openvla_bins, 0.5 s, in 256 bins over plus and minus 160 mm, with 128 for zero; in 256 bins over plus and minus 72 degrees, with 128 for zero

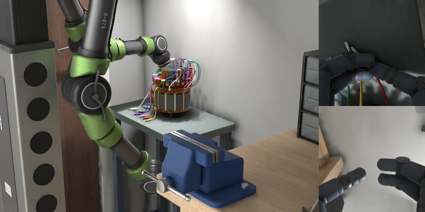R 198 173 1597, 77 -21 60, -64 -24 73, 14, tips 0 -16 130, 12 15 131, -12 15 131. L 8 -16 2152, -19 95 26, 97 13 22, 0, tips 0 5 127, 12 -5 128, -12 -4 130. Base. Camera 672, -1 -95 -32

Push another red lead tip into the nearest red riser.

128 128 128 128 128 128 29 128 128 128 128 128 128 128 128 128 128 128 128 128 128 128 31 128 136 130 128 123 129 128 121 129 128 128 128
